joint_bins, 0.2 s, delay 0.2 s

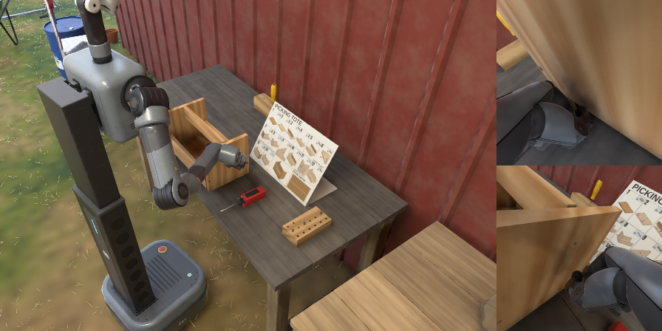R joints -25 41 -20 121 32 -41 13, 388 -229 897, -6 23 -97, 96 27 1, 0, tips 37 63 102, 25 43 65, 6 40 64, -13 37 60. L joints 23 53 -64 81 92 -19 -26, 474 237 777, -14 -19 -97, -81 58 0, 0, tips 37 -63 102, 25 -42 65, 6 -41 65, -13 -38 59. Torso joints 836. Base. Camera -481 -1200 2048, 53 54 -66, 70 -71 -1

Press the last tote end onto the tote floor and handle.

136 121 119 101 130 144 119 0 128 128 128 128 128 128 128 128 128 128 128 128 128 128 128 128 128 128 128 2 128 128 128 128 128 128 128 128 128 128 128 128 128 128 128 128
